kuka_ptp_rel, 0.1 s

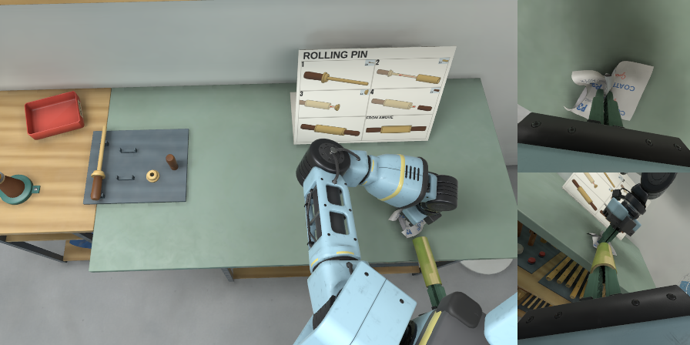R joints 55 23 -111 115 -52 -62 -138, 299 77 50, 71 68 -19, 53 -34 78, 7. L joints 81 43 -93 103 69 -75 -45, 431 207 14, 1 -1 -100, 96 -30 1, 4. Torso joints 490. Base. Camera -76 362 1097, 29 23 -93, 63 -78 0

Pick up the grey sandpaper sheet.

R: GRIP(22.0)
L: PTP_REL {A1 0.73, A2 0.39, A3 0.51, A4 0.96, A5 0.68, A6 -1.00, A7 0.22}
L: GRIP(6.2)
